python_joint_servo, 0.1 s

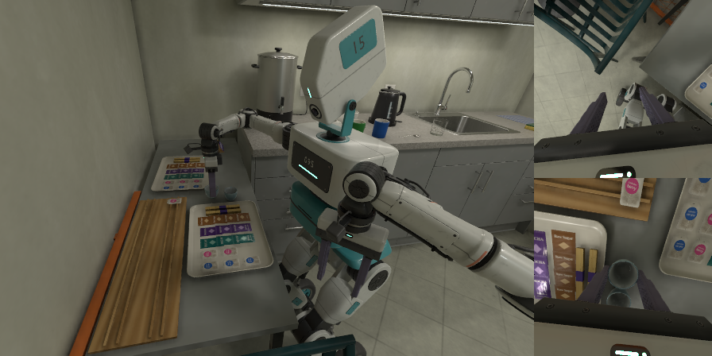R joints 87 81 -83 122 -88 94 -125, 357 -361 55, 0 1 -100, -25 -97 -1, 58. L joints 122 82 -90 137 -63 107 -89, 263 308 167, 0 0 -100, 51 -86 0, 70. Torso joints 230. Base. Camera 616 592 650, -42 -77 -48, -89 46 5
right.servo_j([1.519, 1.412, -1.445, 2.126, -1.531, 1.635, -2.178])
right.gripper.move(0.058)
left.servo_j([2.123, 1.425, -1.572, 2.397, -1.101, 1.870, -1.560])
left.gripper.move(0.070)
torso.move(0.230)
base.move(0.000, 0.000, 0.000)

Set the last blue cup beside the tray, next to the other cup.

right.servo_j([1.484, 1.415, -1.465, 2.130, -1.570, 1.594, -2.179])
right.gripper.move(0.053)
left.servo_j([2.124, 1.424, -1.572, 2.398, -1.101, 1.870, -1.559])
